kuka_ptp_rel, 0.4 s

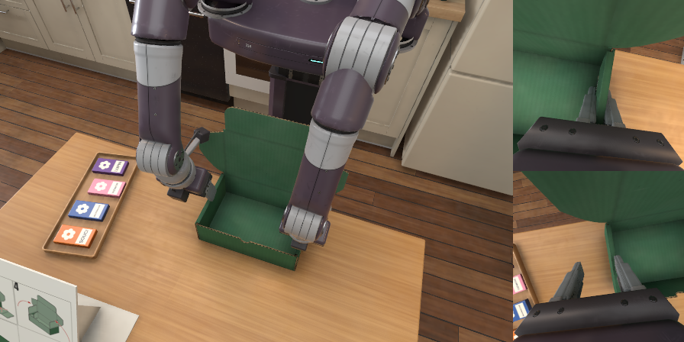R joints -9 58 23 72 5 49 4, 418 -116 92, -38 1 -93, -2 100 2, 57. L joints -7 70 21 69 5 45 3, 397 137 23, -42 -1 -91, -1 100 0, 14. Torso joints 866. Base. Camera 813 163 741, -59 -21 -78, -35 94 1

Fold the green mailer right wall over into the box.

R: GRIP(57.5)
L: PTP_REL {A1 -0.02, A2 -0.10, A3 0.14, A4 0.13, A5 0.09, A6 -0.32, A7 -0.11}
L: GRIP(25.6)
